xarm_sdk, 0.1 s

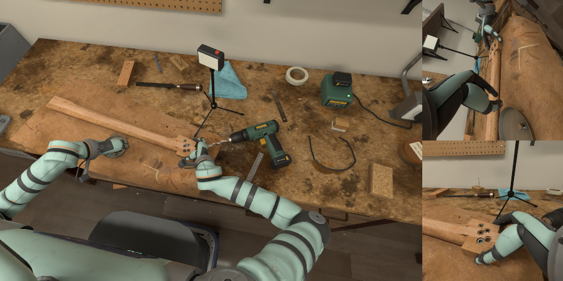R 423 -39 26, 16 69 -71, 97 -23 1, 67, tips 12 0 105, 17 79 106, 2 80 105. L 366 191 62, 34 14 -93, -56 82 -9, 2, tips 13 -28 104, 14 -49 104, 5 -36 62. Base. Camera 119 -211 750, 44 12 -89, 20 -98 -4
right.set_servo_cartesian([422.6, -39.1, 25.7, 179.6, -44.9, 77.2])
right.set_gripper_position(702)
right.move_thumb(11.6, 0.2, 104.9)
right.move_index(17.5, 79.2, 105.6)
right.move_middle(2.4, 79.6, 105.3)
left.set_servo_cartesian([366.1, 191.4, 61.9, -174.6, 21.1, -143.6])
left.set_gripper_position(19)
left.move_thumb(13.3, -28.2, 103.6)
left.move_index(14.1, -49.2, 104.2)
left.move_middle(5.2, -36.1, 62.1)
base.move(0.0, 0.0, 0.0)

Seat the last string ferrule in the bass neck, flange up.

right.set_servo_cartesian([422.6, -39.4, 26.6, 179.3, -44.9, 77.4])
right.set_gripper_position(546)
right.move_thumb(13.3, 27.1, 103.8)
right.move_index(18.0, 61.3, 105.8)
right.move_middle(2.3, 69.8, 104.5)
left.set_servo_cartesian([362.5, 211.8, 54.7, -176.5, 23.9, -144.8])
left.set_gripper_position(79)
left.move_thumb(13.0, -24.6, 104.3)
left.move_index(13.0, -53.1, 105.5)
left.move_middle(5.1, -36.1, 62.0)
base.move(0.0, -0.1, 0.0)
